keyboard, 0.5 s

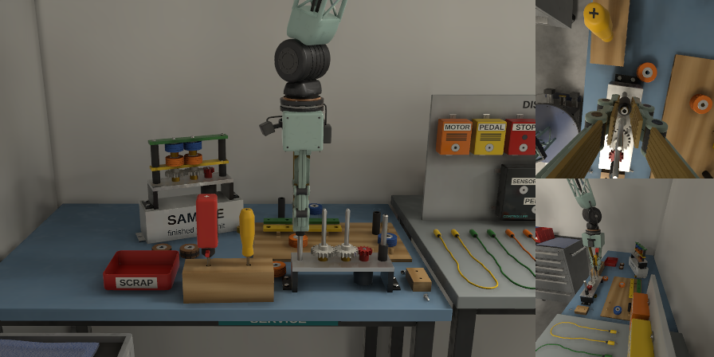R 72 434 1147, 1 100 0, 0 0 100, 19. Camera 563, 0 29 96, 100 0 0

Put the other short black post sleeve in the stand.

> f56 x10
